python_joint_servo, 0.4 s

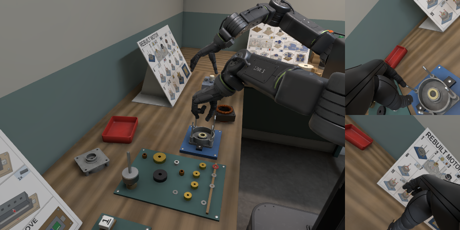R joints 119 39 -110 107 76 -68 72, 554 -123 161, 0 0 -100, 100 0 0, 81, tips 13 -10 103, 18 89 104, 3 90 105, -11 90 102, -24 88 86. L joints 116 53 -111 122 67 -66 72, 506 169 118, 1 0 -100, -100 7 -1, 10, tips 12 -23 105, 13 -55 105, 6 -37 62, -8 -34 55, -18 -33 50. Torso joints 640. Base. Camera 433 777 482, 23 -83 -51, -96 -28 2
right.servo_j([2.074, 0.680, -1.918, 1.875, 1.319, -1.194, 1.263])
right.gripper.move(0.081)
right.move_thumb(0.013, -0.010, 0.103)
right.move_index(0.018, 0.089, 0.104)
right.move_middle(0.003, 0.090, 0.105)
right.move_ring(-0.011, 0.090, 0.102)
right.move_little(-0.024, 0.088, 0.086)
left.servo_j([2.022, 0.930, -1.945, 2.138, 1.162, -1.157, 1.248])
left.gripper.move(0.010)
left.move_thumb(0.012, -0.023, 0.105)
left.move_index(0.013, -0.055, 0.105)
left.move_middle(0.006, -0.037, 0.062)
left.move_ring(-0.008, -0.034, 0.055)
left.move_little(-0.018, -0.033, 0.050)
torso.move(0.640)
base.move(0.000, 0.000, 0.000)

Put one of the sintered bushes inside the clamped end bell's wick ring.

left.servo_j([1.945, 1.183, -1.993, 2.041, 1.138, -1.000, 0.936])
left.gripper.move(0.011)
left.move_index(0.012, -0.056, 0.105)
